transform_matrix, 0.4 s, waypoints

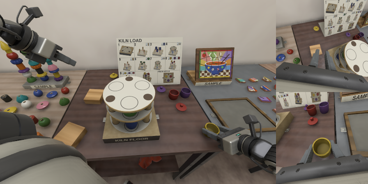R 484 -98 32, 51 61 -61, 77 -64 0, 53. L 302 468 276, 64 3 -77, 5 -100 0, 19. Base. Head 32 43. Camera 111 44 473, 63 39 -68, 53 -85 0
right matrix: 0.386 0.770 0.508 0.484 0.469 -0.638 0.610 -0.098 0.794 0.003 -0.608 0.032; gripper: 0.053
left matrix: 0.764 0.050 0.643 0.302 0.039 -0.999 0.032 0.468 0.644 0.001 -0.765 0.276; gripper: 0.019
base: 0.000 0.000 0.000
head: 0.555 0.742

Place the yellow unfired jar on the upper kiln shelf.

right matrix: 0.386 0.770 0.508 0.480 0.469 -0.638 0.610 -0.087 0.794 0.003 -0.607 0.053; gripper: 0.049
head: 0.556 0.739
